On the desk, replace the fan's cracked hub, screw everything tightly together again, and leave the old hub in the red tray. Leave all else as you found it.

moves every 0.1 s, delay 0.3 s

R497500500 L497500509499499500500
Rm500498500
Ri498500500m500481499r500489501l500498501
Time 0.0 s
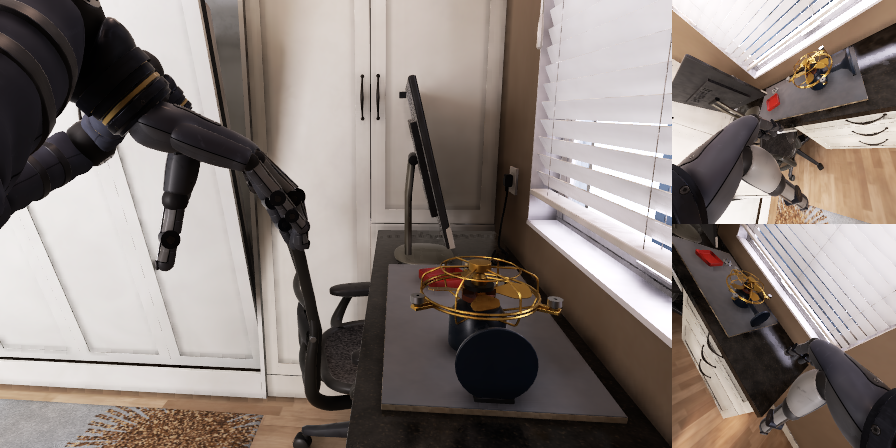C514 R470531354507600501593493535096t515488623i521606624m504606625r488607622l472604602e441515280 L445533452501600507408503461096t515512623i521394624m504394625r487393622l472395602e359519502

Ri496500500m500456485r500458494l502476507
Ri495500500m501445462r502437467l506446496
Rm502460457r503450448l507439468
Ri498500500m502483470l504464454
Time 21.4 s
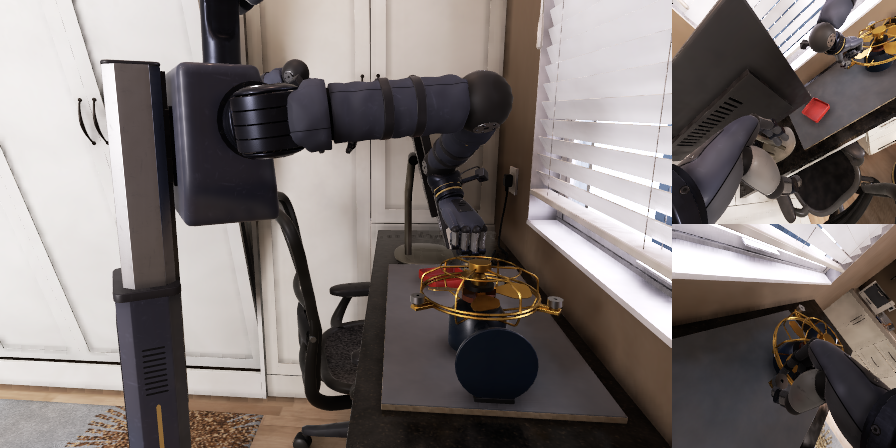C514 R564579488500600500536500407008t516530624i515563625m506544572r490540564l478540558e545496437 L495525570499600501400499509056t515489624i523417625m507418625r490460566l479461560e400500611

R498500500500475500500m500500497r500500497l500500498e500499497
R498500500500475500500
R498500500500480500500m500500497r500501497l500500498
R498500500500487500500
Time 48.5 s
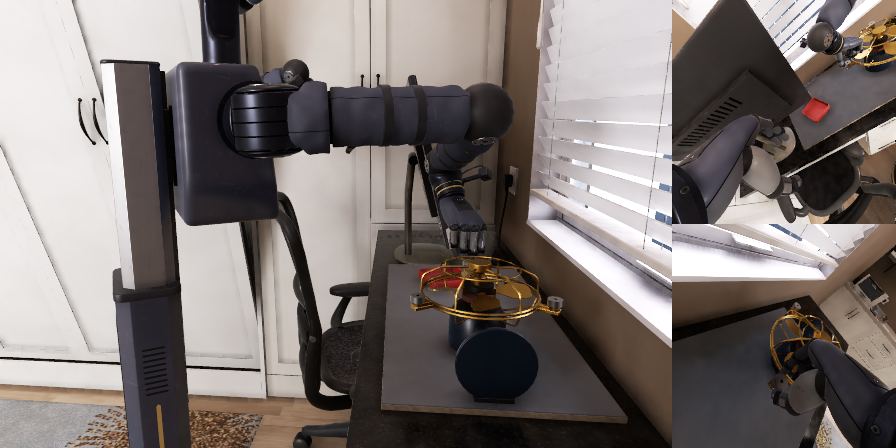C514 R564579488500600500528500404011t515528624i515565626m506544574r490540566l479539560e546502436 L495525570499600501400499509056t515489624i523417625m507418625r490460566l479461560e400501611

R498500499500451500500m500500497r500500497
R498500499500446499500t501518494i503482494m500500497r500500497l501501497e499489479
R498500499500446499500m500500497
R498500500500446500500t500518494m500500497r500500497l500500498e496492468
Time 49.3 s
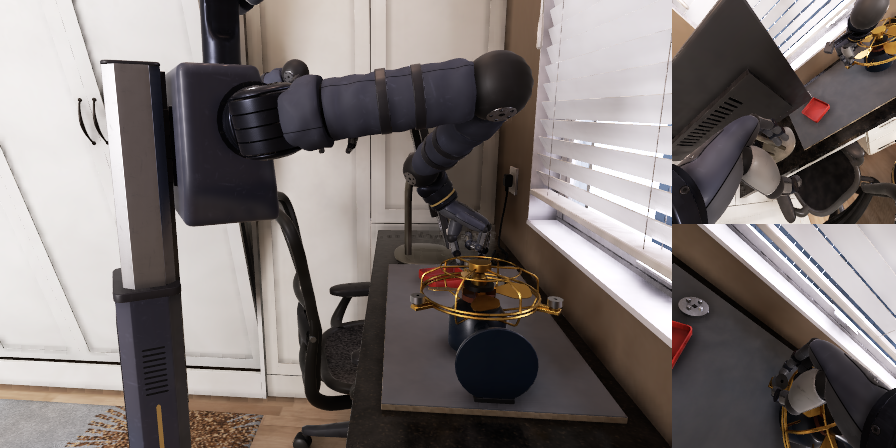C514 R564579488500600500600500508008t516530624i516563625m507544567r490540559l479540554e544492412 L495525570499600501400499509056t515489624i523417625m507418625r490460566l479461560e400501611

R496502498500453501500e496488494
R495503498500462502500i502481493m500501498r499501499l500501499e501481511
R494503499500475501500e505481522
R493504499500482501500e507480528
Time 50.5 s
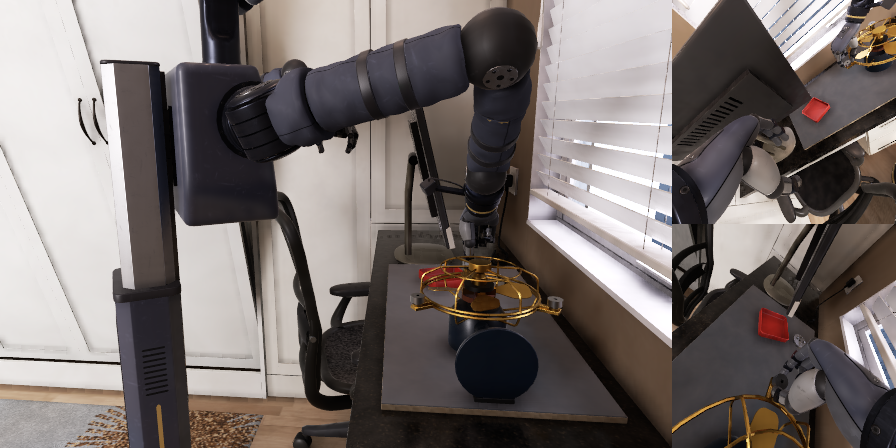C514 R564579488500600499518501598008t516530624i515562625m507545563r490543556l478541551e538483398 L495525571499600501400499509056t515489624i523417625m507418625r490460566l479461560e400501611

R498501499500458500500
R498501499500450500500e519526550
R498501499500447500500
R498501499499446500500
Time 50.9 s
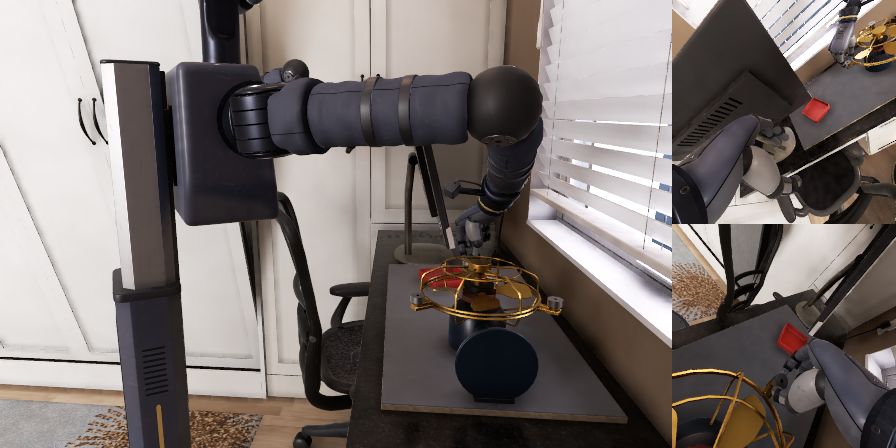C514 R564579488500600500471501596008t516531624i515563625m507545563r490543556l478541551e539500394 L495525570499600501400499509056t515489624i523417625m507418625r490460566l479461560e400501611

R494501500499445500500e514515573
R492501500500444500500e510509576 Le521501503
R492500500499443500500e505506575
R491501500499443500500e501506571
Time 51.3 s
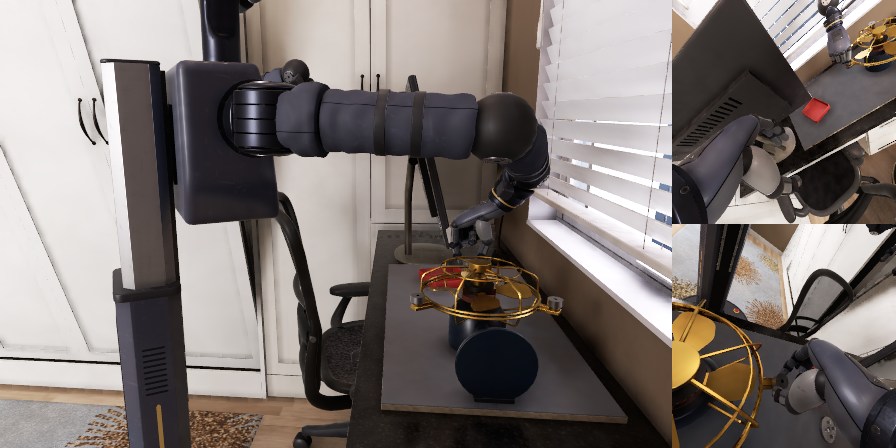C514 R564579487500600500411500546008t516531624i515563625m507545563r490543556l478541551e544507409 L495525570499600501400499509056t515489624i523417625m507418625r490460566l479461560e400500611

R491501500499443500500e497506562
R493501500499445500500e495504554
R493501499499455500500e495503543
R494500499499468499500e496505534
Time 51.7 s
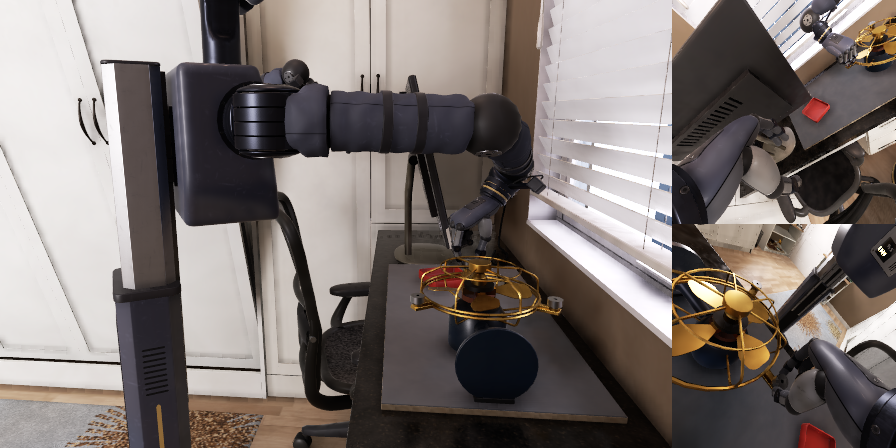C514 R564579488499600501406500467008t516530624i515563625m507545563r490543556l478541551e546506429 L495525570499600501400499509056t515489624i523417625m507418625r490460566l479461560e400501611

R494501499499482499500e496505528
Re496507524
hold
hold
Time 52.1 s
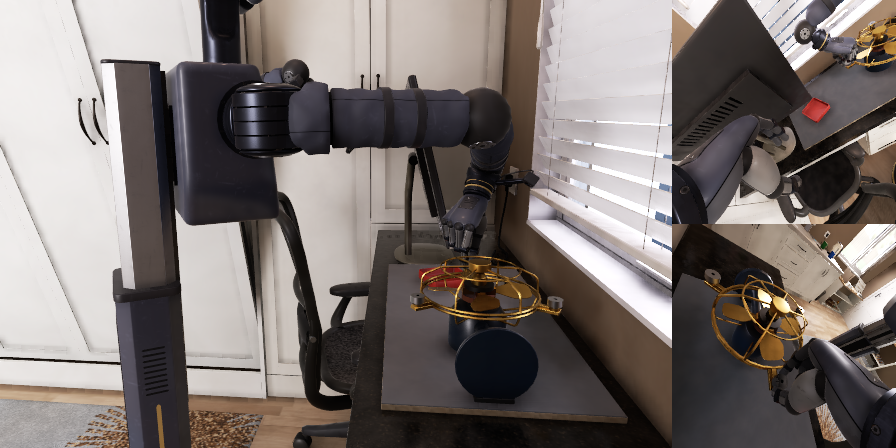C514 R564579488499600500438499422008t516530624i515563625m507545563r490543556l478541551e546504438 L495525571499600501400499509056t515489624i523417625m507418625r490460566l479461560e400500611

R495498499t499517495i503483494
R495494499t499516496i503484495
R495489499t499515495i503485495
R495485499
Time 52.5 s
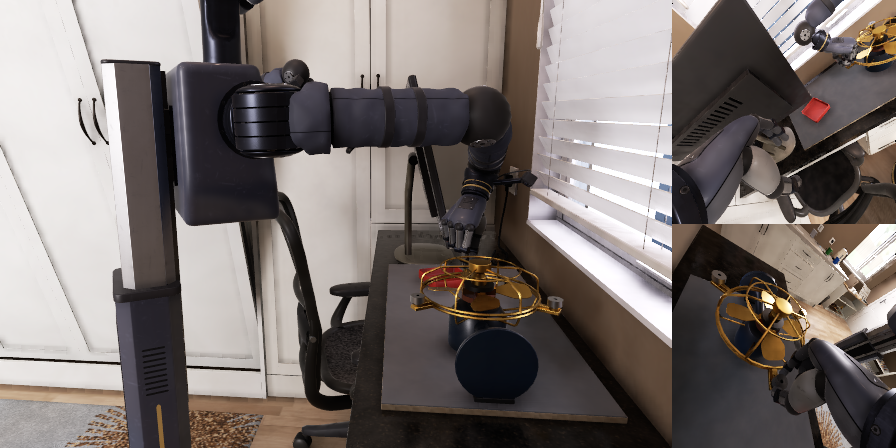C514 R564578488499600500440499420008t516530624i515562625m507545563r490543556l478541551e546503438 L495525570499600501400499509056t515489624i523417625m507418625r490460566l479461560e400500611

R495487499t501514496i502486496
R495492499t501513496
R496496499t502513496
Ri501486495
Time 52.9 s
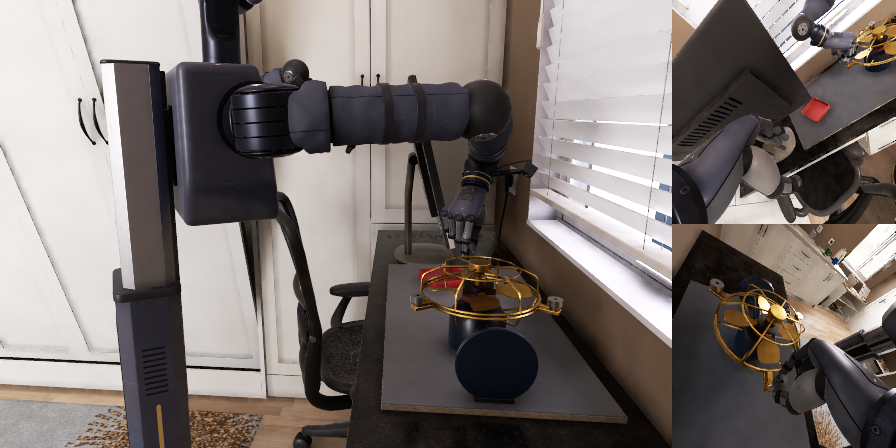C514 R564573488499600500439499421009t514530624i516563625m507545563r490543556l478541551e546500438 L495525570499600501400499509056t515489624i523417625m507418625r490460566l479461560e400500611

R495501500
hold
hold
Ri502488496
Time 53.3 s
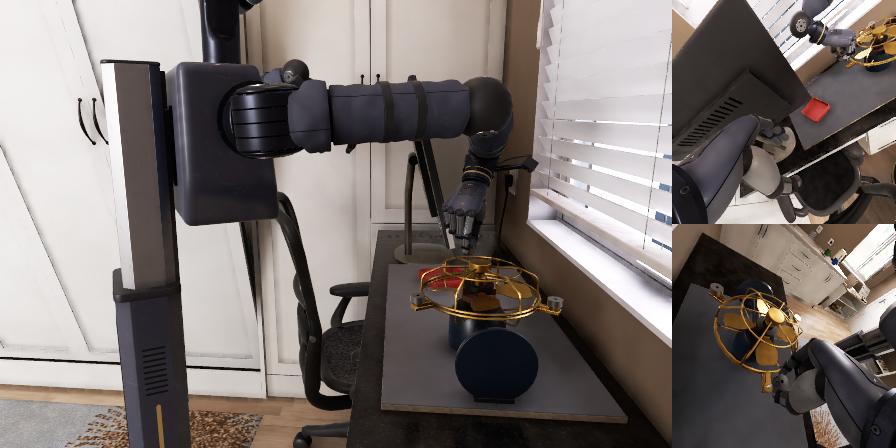C514 R564571488499600500439499421009t514530624i516563625m507545563r490543556l478541551e546499437 L495525570499600501400499509056t515489624i523417625m507418625r490460566l479461560e400500611

R495500500500500500500
R495498501500503500500
R495498504500508500500
R496500509500516501500
R496501514499523501500
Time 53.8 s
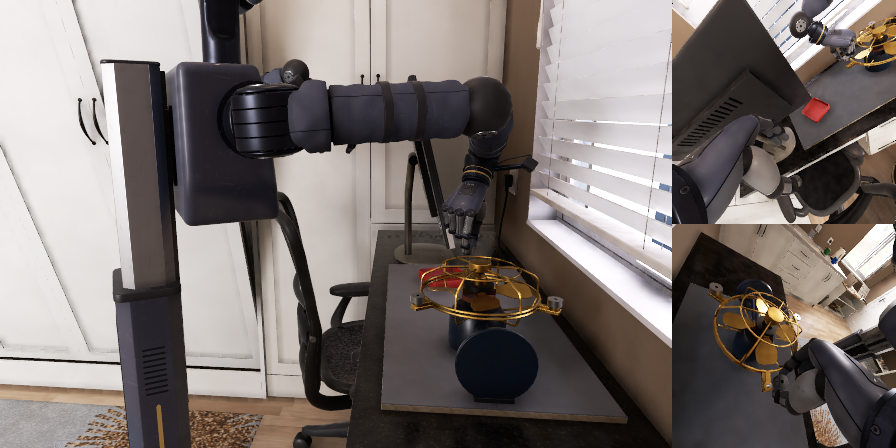C514 R564571488500600500438500422009t514530624i515563625m507545563r490543556l478541551e546499437 L495525570499600501400499509056t515489624i523417625m507418625r490460566l479461560e400500611

R495502518499529501500e494519535
R494502521500532501500e493518534
R492501521500532500500e495520533
R490502521499532501500e493519530
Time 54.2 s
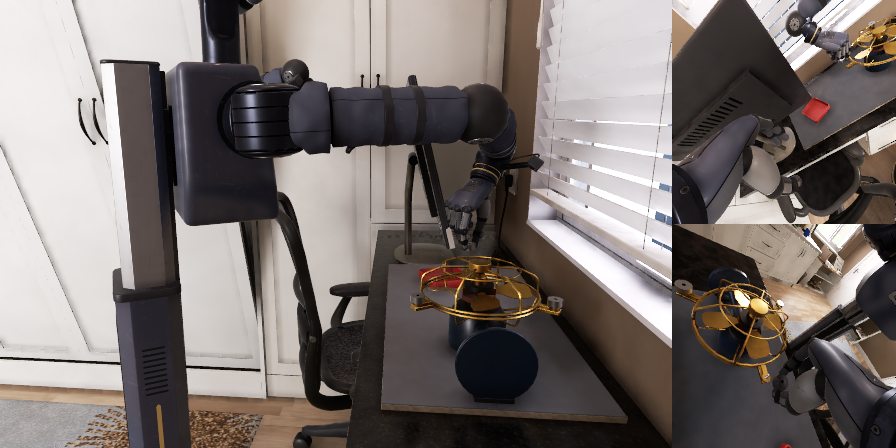C514 R566570493499600499417499445009t514530624i515563625m507545563r490543556l478541551e546502440 L495525570499600501400499509056t515489624i523417625m507418625r490460566l479461560e400500611

R489503521500532501500e494517525
R490506519500532500500e496517520
R491511514500532501500e497518514
R494517508500532501500
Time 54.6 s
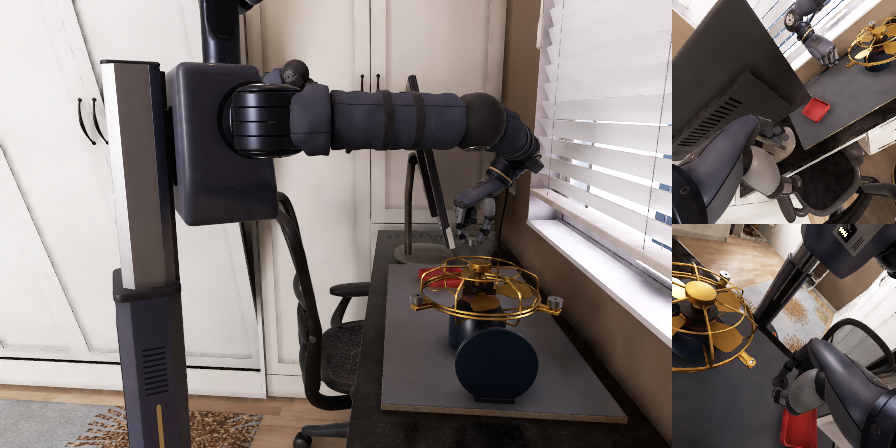C514 R570571502499600499400499500009t514530624i515563625m507545563r490543556l478541551e545505442 L495525570499600501400499509056t515489624i523417625m507418625r490460566l479461560e400500611

R498522501500531500500
R500526497500530500500
R502527497500530500500e497521503
R504527497500530500500e498519507
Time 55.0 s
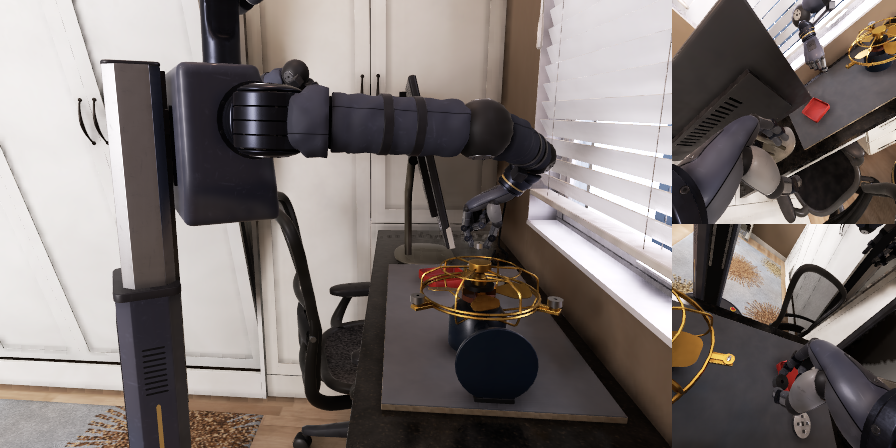C514 R576575507499600499417499555009t514530624i515563625m507545563r490543556l478541551e546508435 L495525571499600501400499509056t515489624i523417625m507418625r490460566l479461560e400500611

R507526496500531499500e499519508
R507525496500530499500e497519507
R507524495500529499500t503513497e499517512
R507522496500525499500
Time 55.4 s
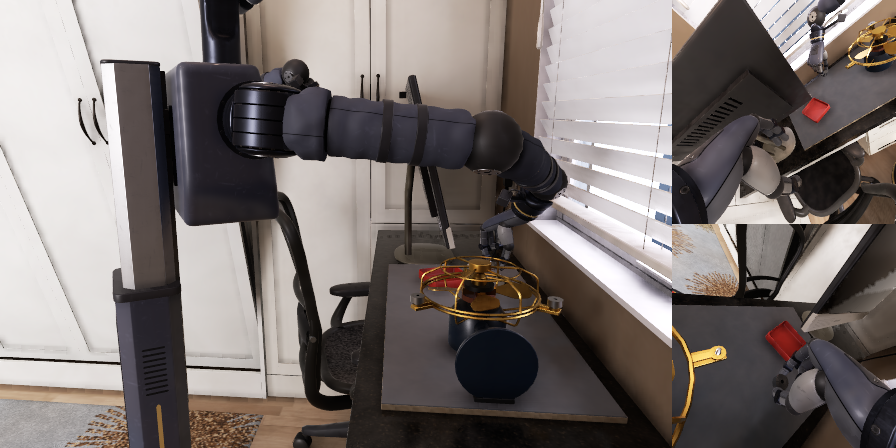C514 R585587504498600500456500590009t514530624i515563625m507545563r490543556l478541551e546512424 L495525570499600501400499509056t515489624i523417625m507418625r490460566l479461560e400500611

R505520497500520499500
R499520499500513500500
R494522501500505500500
R491520503
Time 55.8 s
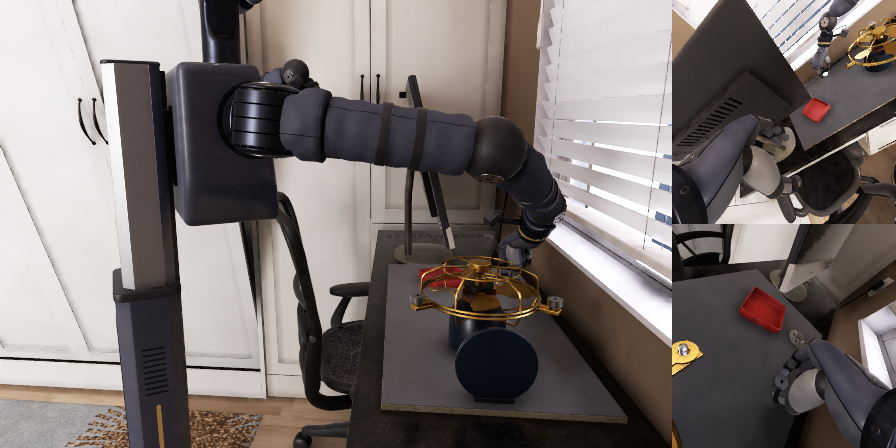C514 R592598501499600500498500600009t516530624i515563625m507545563r490543556l478541551e545514418 L495525570499600501400499509056t515489624i523417625m507418625r490460566l479461560e400500611

R489514503t500513496
R489506503
hold
R488500504
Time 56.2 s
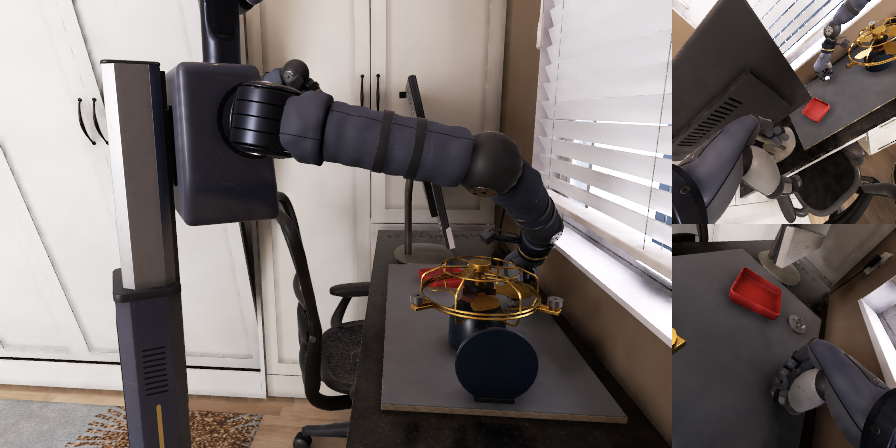C514 R594608501499600500508500600009t516530624i515563625m507545563r490543556l478541551e544521420 L495525570499600501400499509056t515489624i523417625m507418625r490460566l479461560e400500611

hold
hold
Rt499506498i501493498
Rt499500500i500499500
Rt500499500i500501500
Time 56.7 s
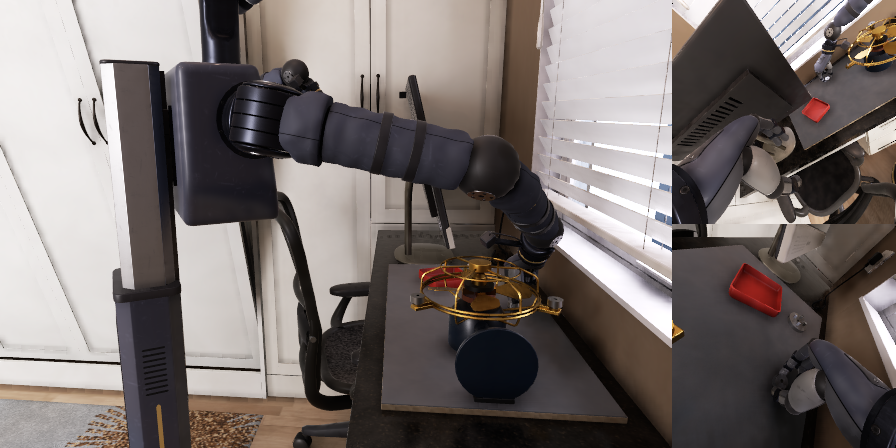C514 R595608500500600500509500600009t516530624i515563625m507545563r490543556l478541551e544521420 L495525570499600501400499509056t515489624i523417625m507418625r490460566l479461560e400500611

R486500505t500498500i500503500
Rt500496500i500504500
Rt500494500i500506500m500499503r500499502l500499501
Ri500507500m500499507r500500504l500499504
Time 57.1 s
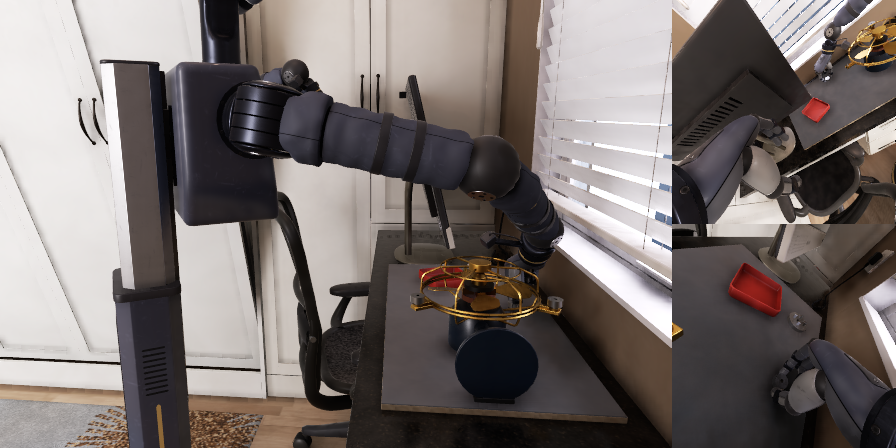C514 R595608500500600500509500600011t516528624i515565625m507545563r490543556l478541551e544521420 L495525570499600501400499509056t515489624i523417625m507418625r490460566l479461560e400500611

Rt499496500i500507500m500498507r500499504l500499503
Ri500506500m500500506r500498506l501499505
Rm500500505r500498505l501499504
Rt499501500r500499505l501499504
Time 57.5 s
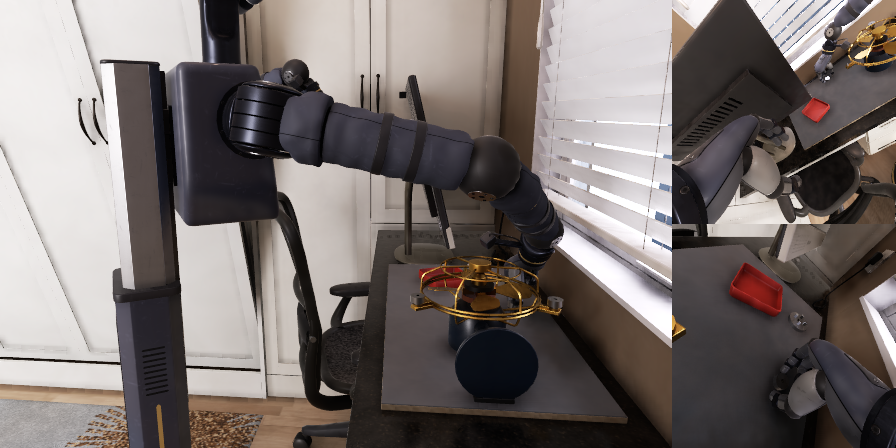C514 R594608500500600500508500600019t516523624i515570625m507544567r490542559l478540554e544521420 L495525570499600501400499509056t515489624i523417625m507418625r490460566l479461560e400500611

Rt500507500i500494500m500500501r500500502
R488496505t500512498i501488498m500500497r500501498l500501498
R488491505t501514497i502486497r500500497l501500497
R489485503500498500500t499494501i499503501m499500502r500500501l500500501
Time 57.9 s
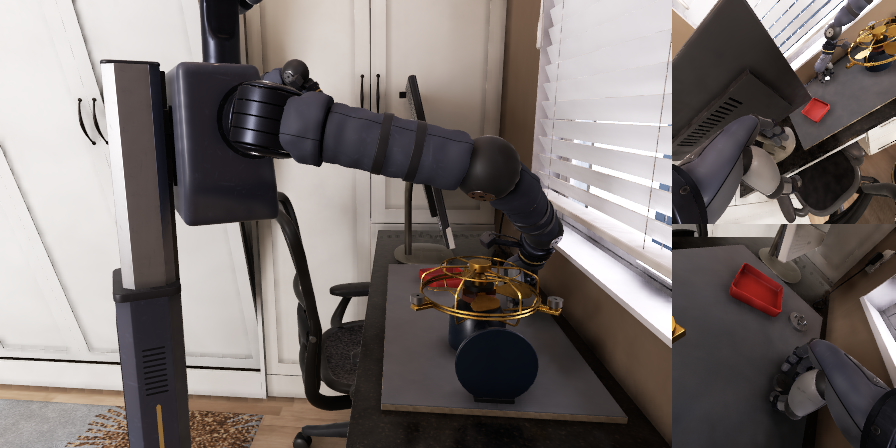C514 R594608500500600500508500600020t515523624i515573625m507543573r490540565l479539559e544521420 L495525570499600501400499509056t515489624i523417625m507418625r490460566l479461560e400500611

R489479502t499489502i499507502m499500502r500500502l500500502e502497519
R486474499499499500500t499488502i498508502m500500502r500500502l500500502
R481470493499500500500t500496500i499502500m500500501r500500501l500500501
R474467488
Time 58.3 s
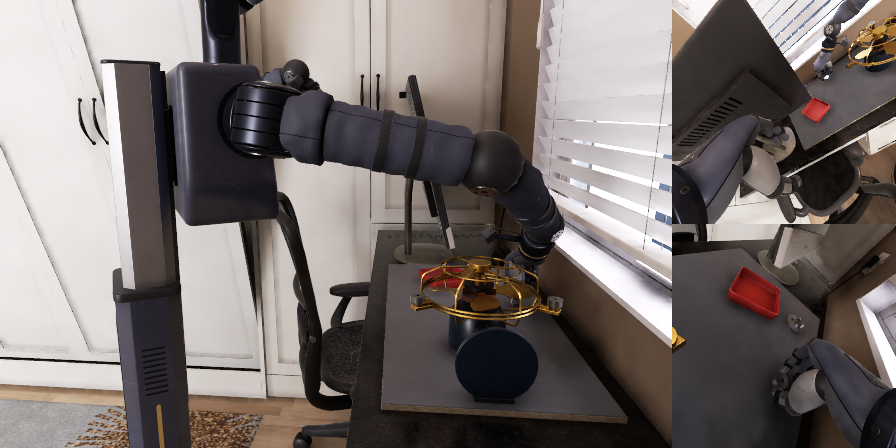C514 R595604500500600500509500600013t515527624i516568625m506543572r490540564l479539558e544519419 L495525571499600501400499509056t515489624i523417625m507418625r490460566l479461560e400500611

R468462485t500502500i500499500
R466459482499500499500e497474487 Le521500503
R468458481499501499500t500501500e495472488
R468458482
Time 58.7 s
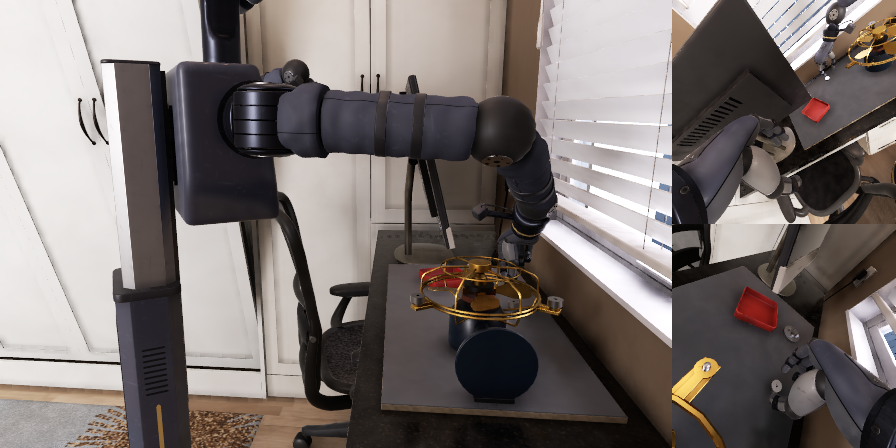C514 R587591496499600500509500600022t515521624i515572625m506543574r490541566l478539559e544508410 L495525570499600501400499509056t515489624i523417625m507418625r490460566l479461560e400500611

R467459482
R465463478499501500500e490495481
R462469474499502501500e488505476
R460479468499503501500e486510475
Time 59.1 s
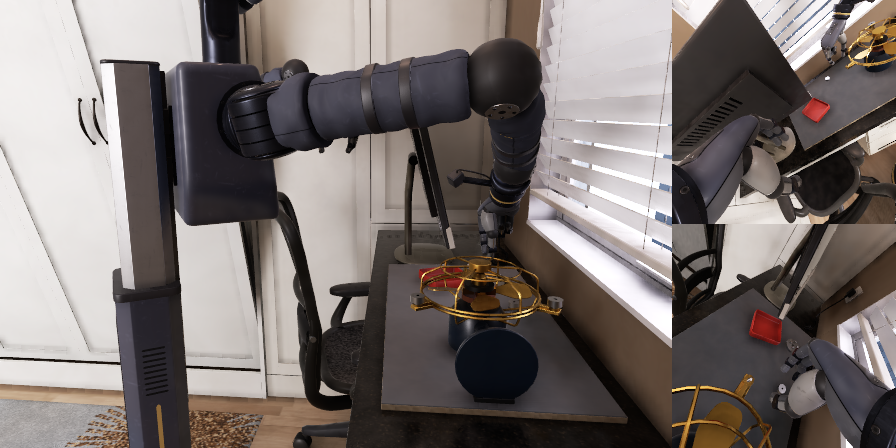C514 R573572489500600501509499600021t515522624i515573626m506543574r490541566l478539559e539492397 L495525570499600501400499509056t515489624i523417625m507418625r490460566l479461560e400500611

R458489464499503500500e483511474
R457497463499503500500e480517472
R458501462499503501500e478521474
R460506460499504501500e474520475
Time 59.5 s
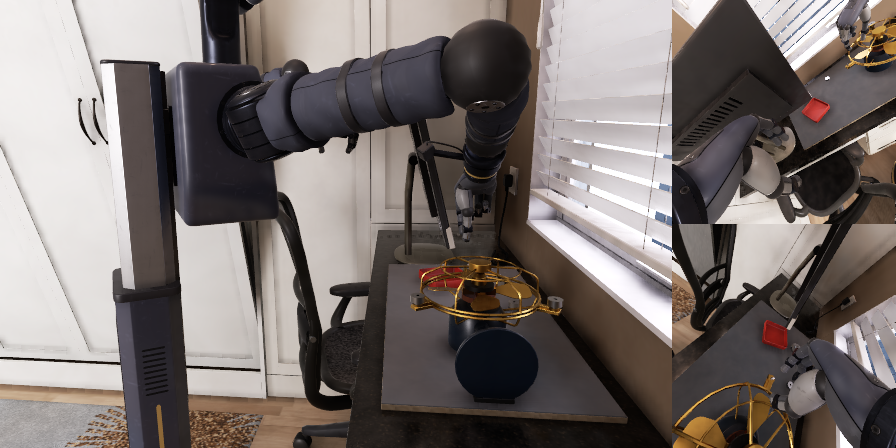C514 R557560478500600501512499599021t515522624i515573626m506543574r490541566l478539559e528490379 L495525570499600501400499509056t515489624i523417625m507418625r490460566l479461560e400500611

R463513458499504501500
R469518460500504501500
R477521463500504501500
R483520468499504501500
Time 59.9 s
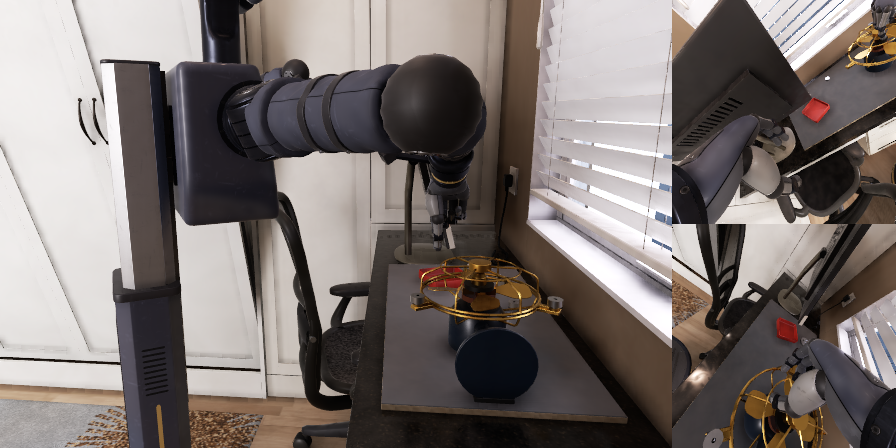C514 R540561461501600500518500598021t515522624i515573626m506543574r490541566l478539559e511501360 L495525570499600501400499509056t515489624i523417625m507418625r490460566l479461560e400500611

R487517475499503501500
R491513482500502500500
R494509488500502500500
R495505493
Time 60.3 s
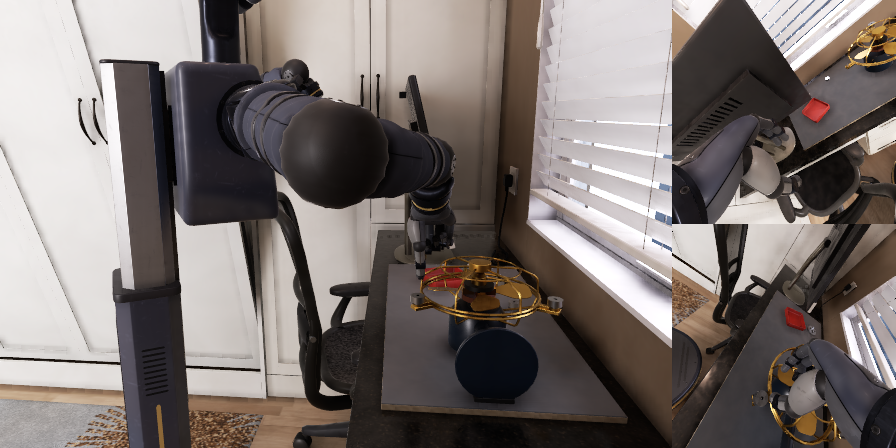C514 R531569446500600500524500597021t515522624i515573626m506543574r490541566l478539559e488511350 L495525570499600501400499509056t515489624i523417625m507418625r490460566l479461560e400500611

hold
hold
hold
hold
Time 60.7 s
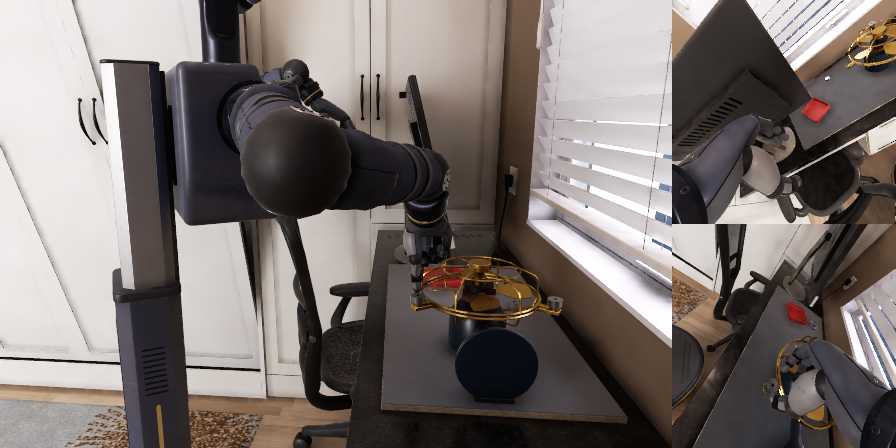C514 R530572442500600500526500597021t515522624i515573626m506543574r490541566l478539559e480513348 L495525570499600501400499509056t515489624i523417625m507418625r490460566l479461560e400500611

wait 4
R498505498
R498509497
R498513497
R498515497
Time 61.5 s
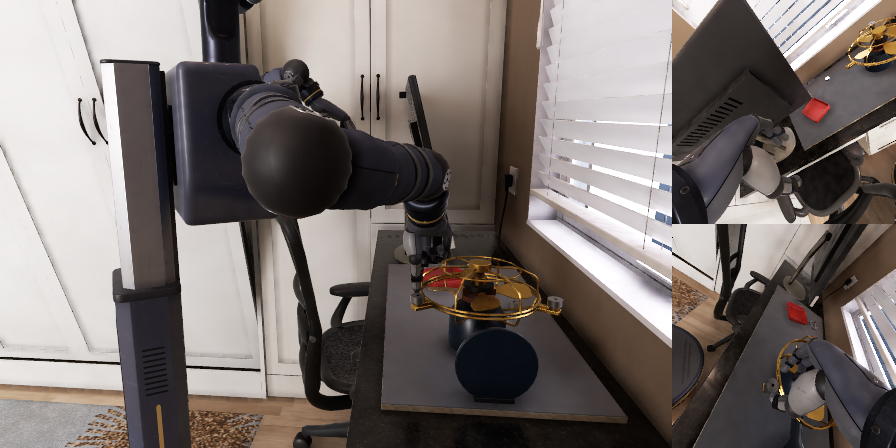C514 R530572443500600500526500597021t515522624i515573626m506543574r490541566l478539559e480512348 L495525570499600501400499509056t515489624i523417625m507418625r490460566l479461560e400500611

R498513497
R498509498
hold
hold
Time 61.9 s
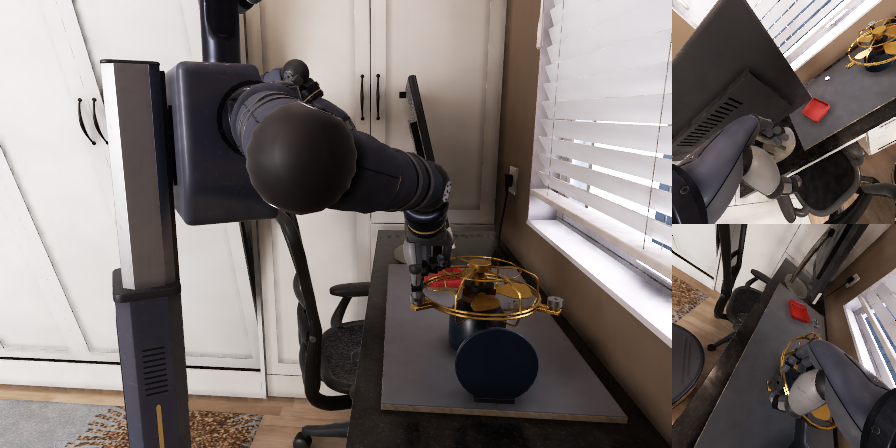C514 R530578442500600500526500597021t515522624i515573626m506543574r490541566l478539559e482511348 L495525570499600501400499509056t515489624i523417625m507418625r490460566l479461560e400500611

R498501498
hold
hold
hold
R497501498
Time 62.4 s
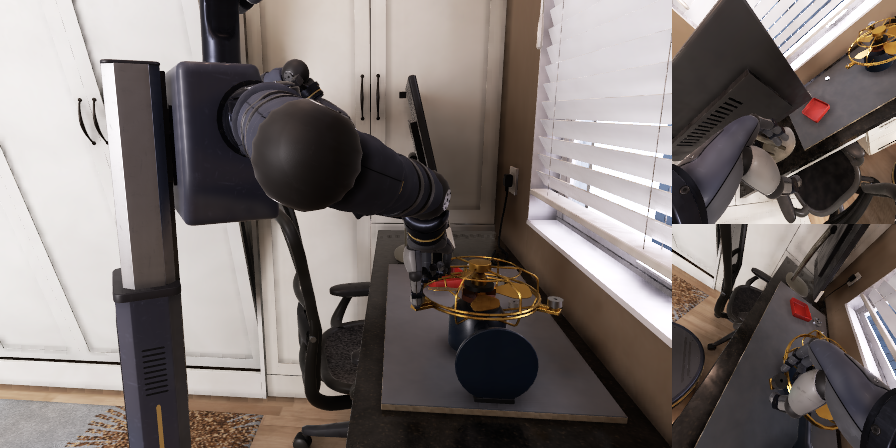C514 R530579442500600500526500597021t515522624i515573626m506543574r490541566l478539559e482511348 L495525570499600501400499509056t515489624i523417625m507418625r490460566l479461560e400500611

hold
R497501498
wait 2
Rt500505500i500493500
R498501499500499500500
Rt500505500i500493500
R498500499500499500500t500504500i500495500
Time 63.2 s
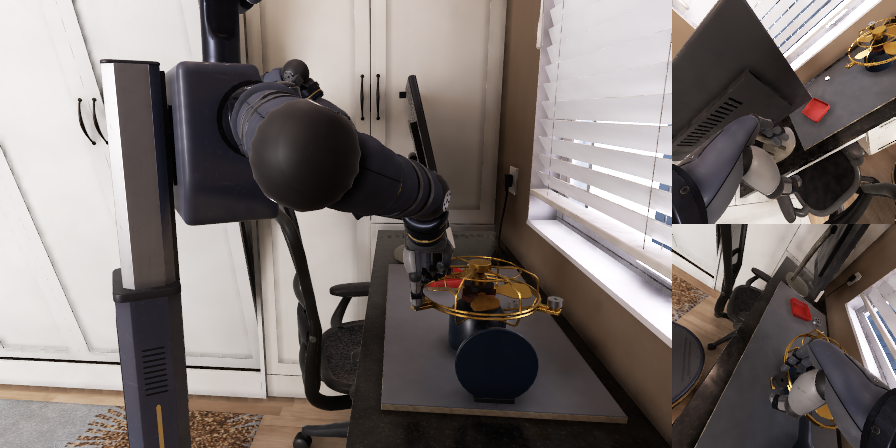C514 R530579442500600500526500597021t515522624i515573626m506543574r490541566l478539559e482511348 L495525570499600501400499509056t515489624i523417625m507418625r490460566l479461560e400500611

Rt500504500i500497499
R497501498500498500500t500504499i501493498
R497501498500493500500t501509497i502487496m500500497r500500497l501500498
R497501498500488501500t501512496i502484495
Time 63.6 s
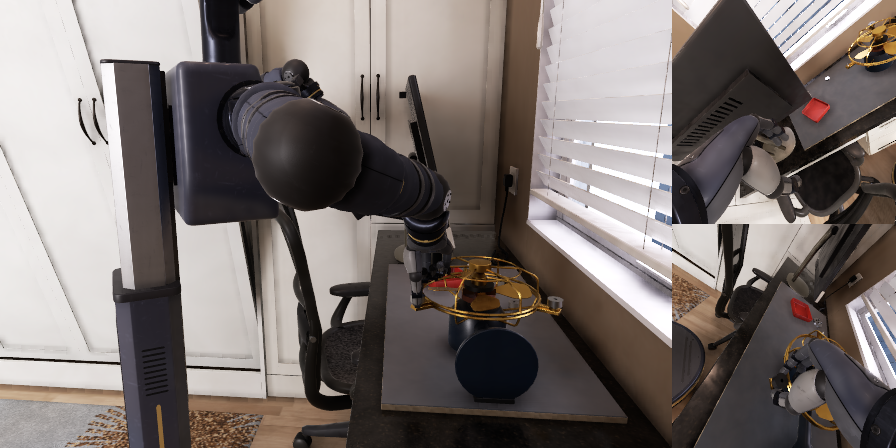C514 R530579442500600500525500597012t515528624i515566626m506543574r490541566l478539559e482511348 L495525570499600501400499509056t515489624i523417625m507418625r490460566l479461560e400500611

R497501498500483501500t501513496i503483495m500500497r500500497l501500497
R497500498500478500500t501515495i504480493m500500497r500500497
R497500498500475500500t501518494i504478492m500500497l501500498
R497501498500474500500t502519494i504477491m500500497r500500497l500500498
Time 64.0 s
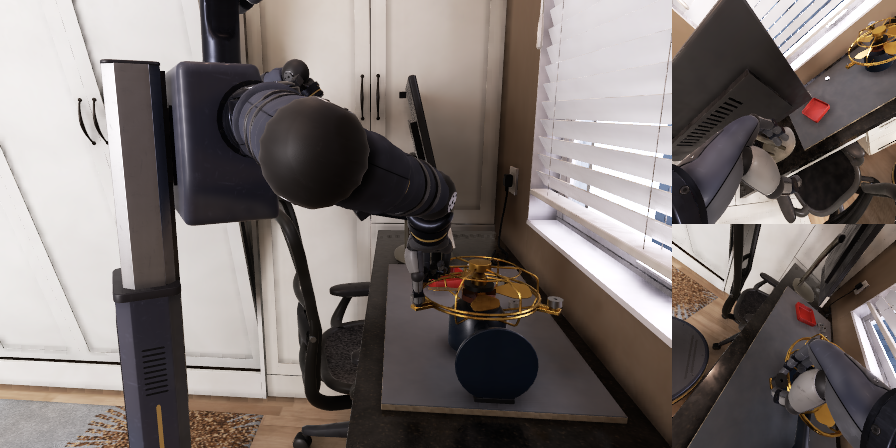C514 R530579442500600500512500599009t515530624i515564625m506543571r490541563l479539557e486510349 L495525570499600501400499509056t515489624i523417625m507418625r490460566l479461560e400500611

R497500498500474500500i503477491m500500497l500500498
R497500498500475501500m500500497r500500497l500500498
R497501498500480501500
R497500498500486500500t505519494m500501497r500501498l500501498
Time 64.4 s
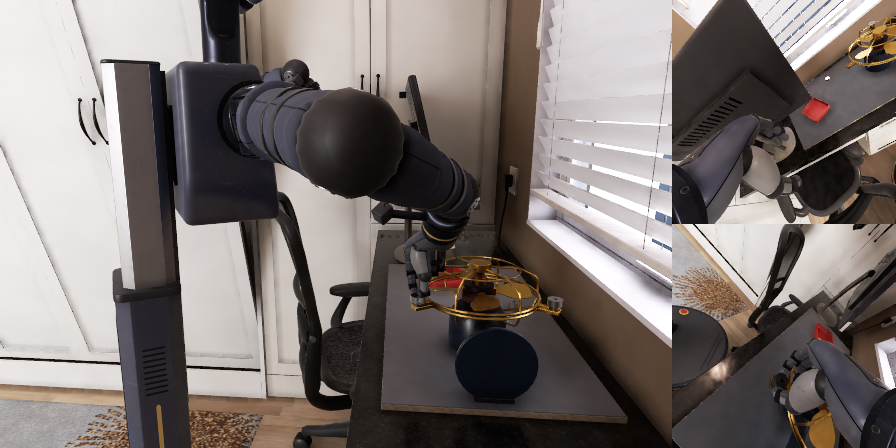C514 R530579442501600500475500597007t514531623i518564625m506543568r490540560l479539555e495508352 L495525570499600501400499509056t515489624i523417625m507418625r490460566l479461560e400500611

R497500497500493500500
hold
Rt505518494i503478492m500501499r499501499l500501499
hold
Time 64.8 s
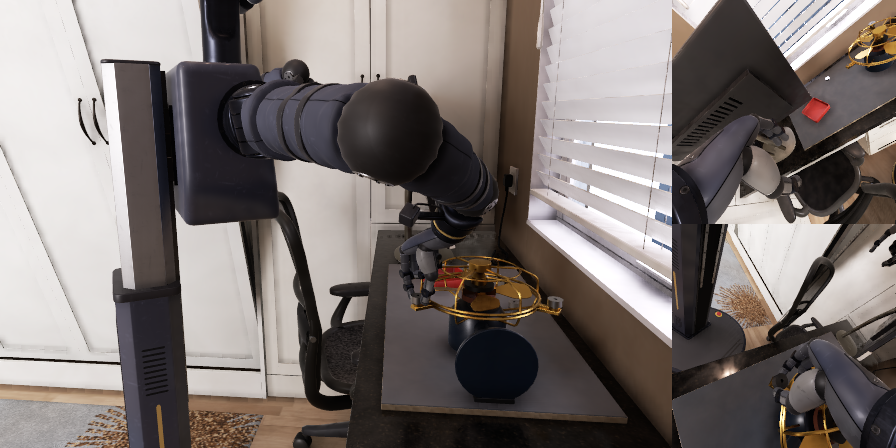C514 R530579442500600500452500588008t514531624i516563625m506544565r490541558l479539553e501506354 L495525570499600501400499509056t515489624i523417625m507418625r490460566l479461560e400500611

R497500497500498500500i503479493r499501499l500501499
R497500497500489500500
R497501497499478500500t505516495i502480493r500501499
R497501498499464500500t505514495i501481493
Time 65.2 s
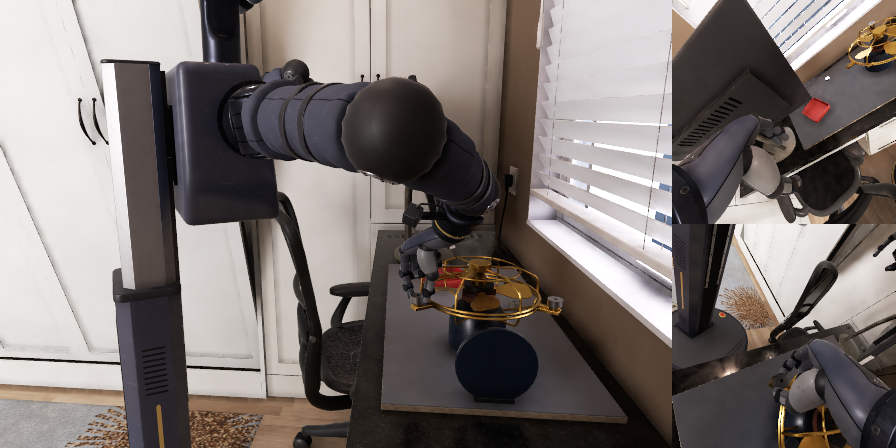C514 R530579442500600501449500586009t515531624i517564626m506545563r490542556l478541551e502506355 L495525571499600501400499509056t515489624i523417625m507418625r490460566l479461560e400500611

R497501497499453500500t505513496i501483494
R497501497499449500500t504512497i502485495e558488550
R498501497499448500500
R498500497499447500500t502514496i502485495
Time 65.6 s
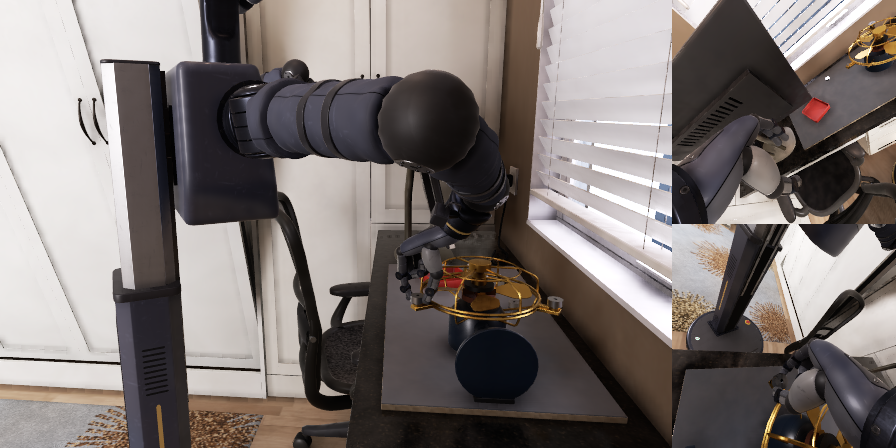C514 R530579442500600500419500559009t516530624i515564626m506545563r490543556l478541551e510504360 L495525571499600501400499509056t515489624i523417625m507418625r490460566l479461560e400500611

R498501497499447500500i502484495e542492553
R498501497499447500500
R498501498499450500500e530495549
R498501498499459500500
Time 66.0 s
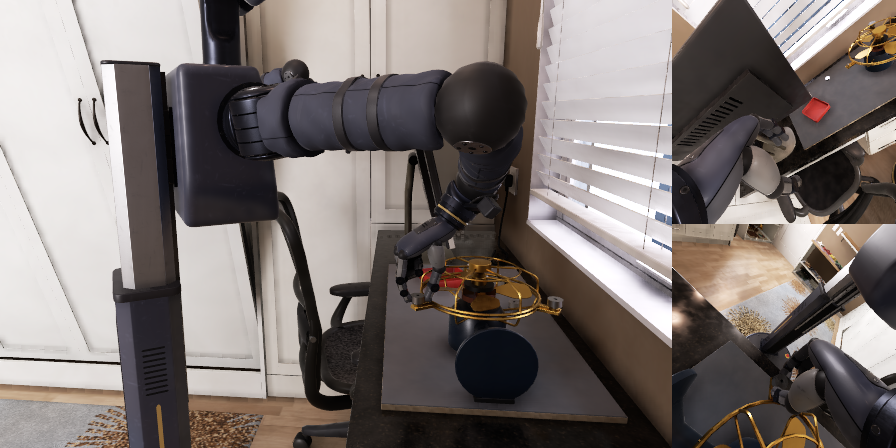C514 R530579442500600501401500484009t516530624i515563625m506545563r490543556l478541551e527501375 L495525571499600501400499509056t515489624i523417625m507418625r490460566l479461560e400500611

R499501498499471500500t502512496i502488496
R499501498499485500500t501507498i501493498
R499501498500495499500t501506498
Rt501508498i501492498
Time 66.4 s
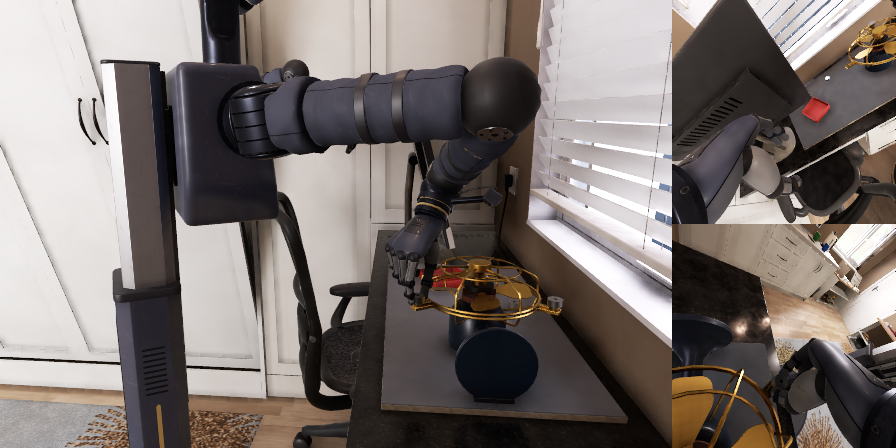C514 R529579442499600500436500423010t517529624i515563625m506545562r490543556l478541551e537498390 L495525571499600501400499509056t515489624i523417625m507418625r490460566l479461560e400500611

Rt501511497i501490497
Rt501509498i501492498
Rt500503499i500497499
R499500498500503500500t500499500i500501500
